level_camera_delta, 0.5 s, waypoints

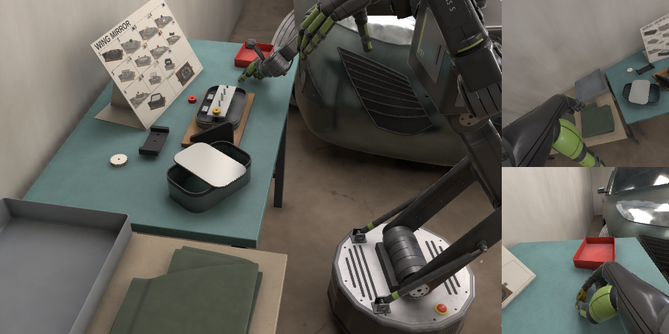R -20 956 1674, -66 72 22, 30 -1 95, 10, tips 16 30 124, 16 64 126, 7 45 64, -10 42 57, -22 41 51. L 154 438 872, 0 100 0, 100 0 9, 96, tips 15 12 123, 21 -106 124, 4 -106 125, -13 -107 122, -28 -104 102. Base. Camera 1791, 1 63 77, 100 -1 0

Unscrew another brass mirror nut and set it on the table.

R500500500500500500506t500496500i500504500m500500500r500500501l500500500 L500500500 B500500500
